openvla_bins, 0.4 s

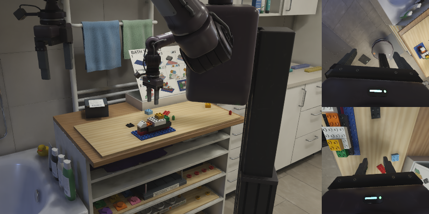R -41 -31 1515, -1 94 34, -63 -27 73, 46. L -281 -102 821, -1 94 35, 21 -34 92, 110. Base. Camera 618, 1 -94 -35

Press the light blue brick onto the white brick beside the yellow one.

111 133 196 129 116 124 108 128 128 128 128 128 128 255 128 128 128
